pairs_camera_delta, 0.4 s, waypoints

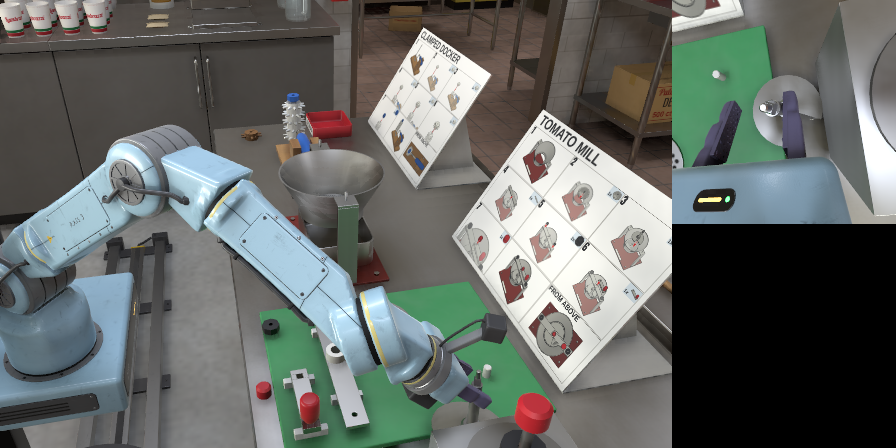R 178 215 735, 74 50 45, 21 46 -86, 47. Base. Camera 660, 0 -85 -53

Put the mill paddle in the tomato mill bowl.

position x=+1 y=+1 z=+1 rotation rx=+0.0 ry=+0.3 rz=-0.4 grip=-39
